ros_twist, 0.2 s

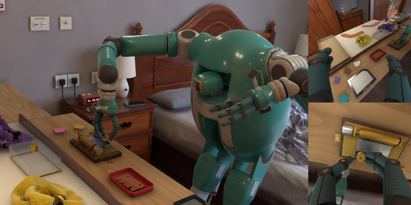R 487 -181 70, 1 1 -100, 26 -96 -1, 30, tips 0 -25 145, 12 23 147, -12 23 146. L 445 309 307, 76 -50 -41, -60 -78 -17, 126, tips 0 75 145, 12 -74 147, -12 -74 147. Base. Camera 1176 919 630, -61 -73 -31, -78 62 7

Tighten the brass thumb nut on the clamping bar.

right_twist: {linear: {x: -0.004, y: -0.003, z: -0.001}, angular: {x: -0.03, y: -0.03, z: 2.24}}
right_gripper: {position: 0.031}
right_thumb: {thumb_x: 0.000, thumb_y: 0.000, thumb_z: 0.000}
right_index: {index_x: 0.000, index_y: 0.000, index_z: 0.000}
right_middle: {middle_x: 0.000, middle_y: 0.000, middle_z: 0.000}
left_twist: {linear: {x: 0.000, y: 0.000, z: 0.000}, angular: {x: 0.00, y: 0.00, z: 0.00}}
left_gripper: {position: 0.126}
left_thumb: {thumb_x: 0.000, thumb_y: 0.000, thumb_z: 0.000}
left_index: {index_x: 0.000, index_y: 0.000, index_z: 0.000}
left_middle: {middle_x: 0.000, middle_y: 0.000, middle_z: 0.000}
cmd_vel: {linear: {x: 0.000, y: 0.000}, angular: {z: 0.00}}
